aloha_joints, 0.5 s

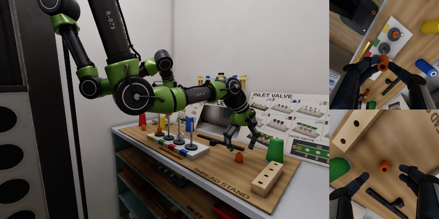R joints 17 7 91 -15 -60 -157, 546 -392 76, 0 0 -100, -79 61 0, 66, tips 0 -42 145, 12 41 147, -12 41 147. L joints -45 14 102 -39 -101 -117, 459 -65 196, 0 0 -100, 86 50 0, 15, tips 0 16 145, 12 -17 147, -12 -16 146. Torso joints 757. Base. Camera -43 -630 327, 63 75 -18, 76 -64 -1
[-0.793, 0.237, 1.788, -0.687, -1.760, -2.049, 0.12, 0.000, 0.016, 0.145, 0.012, -0.017, 0.147, -0.012, -0.016, 0.146, 0.303, 0.122, 1.583, -0.255, -1.052, -2.738, 0.52, 0.000, -0.042, 0.145, 0.012, 0.041, 0.147, -0.012, 0.041, 0.147, 0.757, 0.000, 0.000, 0.000]

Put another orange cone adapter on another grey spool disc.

[-0.767, 0.240, 1.772, -0.646, -1.755, -2.056, 0.00, 0.000, 0.008, 0.142, 0.012, -0.008, 0.144, -0.012, -0.007, 0.143, 0.304, 0.122, 1.560, -0.257, -1.030, -2.732, 0.32, 0.000, -0.028, 0.145, 0.012, 0.027, 0.147, -0.012, 0.027, 0.147, 0.757, 0.000, 0.000, 0.000]
